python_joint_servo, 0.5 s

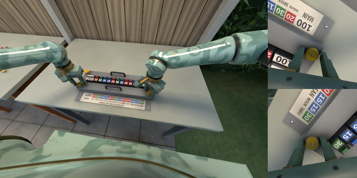R joints 106 16 -114 105 -110 79 -76, 416 -35 60, 1 0 -100, 62 78 1, 38. L joints 102 74 -110 112 112 -90 82, 412 385 61, -1 0 -100, -29 96 0, 39. Torso joints 327. Base. Head 9 56. Camera 140 11 490, 55 9 -83, 15 -99 0
right.servo_j([1.853, 0.272, -1.994, 1.838, -1.922, 1.373, -1.331])
right.gripper.move(0.038)
left.servo_j([1.780, 1.298, -1.917, 1.960, 1.961, -1.576, 1.425])
left.gripper.move(0.039)
torso.move(0.327)
base.move(0.000, 0.000, 0.000)
head.move(0.155, 0.983)

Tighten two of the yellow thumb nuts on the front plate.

right.servo_j([1.902, 0.249, -2.048, 1.838, -1.858, 1.308, -2.010])
right.gripper.move(0.022)
left.servo_j([1.837, 1.293, -1.983, 1.965, 1.955, -1.554, 2.125])
left.gripper.move(0.023)
head.move(0.152, 0.982)
